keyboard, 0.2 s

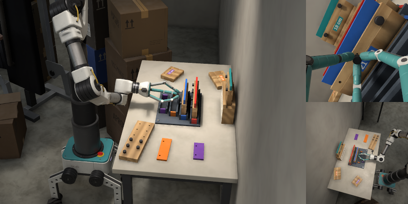R 127 1288 1934, 99 10 -11, -10 100 1, 10, tips 0 -12 199, 10 6 199, -10 6 199. Base. Camera 1381, 0 57 82, 100 0 0

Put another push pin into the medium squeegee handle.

> d7 s1 x10
